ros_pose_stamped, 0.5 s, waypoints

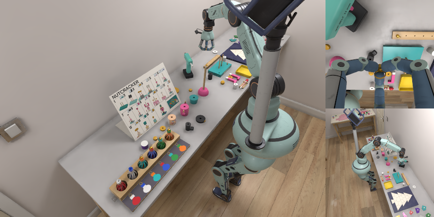R 498 -318 201, 0 0 -100, -48 -88 0, 7, tips 0 -12 132, 11 6 132, -10 5 132. Base. Camera -176 910 970, 49 -52 -70, -77 -64 -6
pose: {position: {x: 0.4976, y: -0.3178, z: 0.2007}, orientation: {x: 0.968, y: -0.250, z: 0.002, w: 0.001}}
gripper: {position: 0.0074}
thumb: {thumb_x: 0.0000, thumb_y: -0.0116, thumb_z: 0.1318}
index: {index_x: 0.0105, index_y: 0.0057, index_z: 0.1319}
middle: {middle_x: -0.0102, middle_y: 0.0054, middle_z: 0.1321}
base: {forward: 0.0000, left: 0.0000, turn_left: 0.000}

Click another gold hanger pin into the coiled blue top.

pose: {position: {x: 0.4604, y: -0.1389, z: 0.1989}, orientation: {x: 0.968, y: -0.250, z: -0.001, w: -0.001}}
gripper: {position: 0.0000}
thumb: {thumb_x: 0.0000, thumb_y: -0.0039, thumb_z: 0.1263}
index: {index_x: -0.0005, index_y: 0.0001, index_z: 0.1239}
middle: {middle_x: 0.0006, middle_y: -0.0006, middle_z: 0.1238}
base: {forward: 0.0000, left: -0.0001, turn_left: 0.000}
